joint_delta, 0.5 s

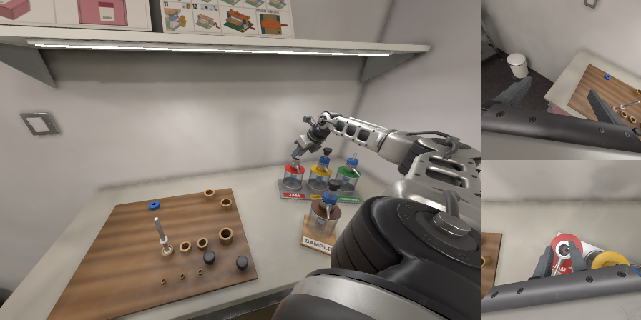R joints 96 103 -94 72 -85 60 -13, 346 -716 1046, 50 -17 -85, -33 -95 0, 30. L joints 129 81 -116 139 -122 56 59, 450 247 1169, 82 -17 -54, -20 -98 1, 110. Torso joints 469. Base. Head -48 29. Camera 101 -68 1369, 59 -65 -48, -74 -67 0

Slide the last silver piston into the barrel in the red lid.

R497537547740390547728500 L500500500500501500500500 B500500500
